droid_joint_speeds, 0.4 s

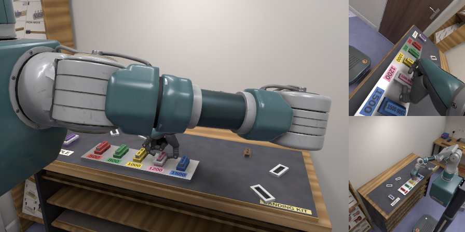R joints 70 64 -86 112 106 -54 -53, 425 -134 40, 0 1 -100, -1 100 1, 22, tips 17 21 106, 17 74 108, 6 43 75, -10 40 66, -22 39 60. Torso joints 711. Base. Camera -244 -396 456, 89 29 -36, 32 -95 1

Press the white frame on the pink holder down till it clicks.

[-0.02, -0.01, -0.01, 0.00, -0.01, 0.02, 0.00, 0.78, 0.000, 0.000, 0.000, 0.001, -0.004, 0.000, 0.000, 0.000, 0.000, 0.000, 0.000, 0.000, 0.000, 0.000, 0.000, 0.000, 0.000, 0.000, 0.000]
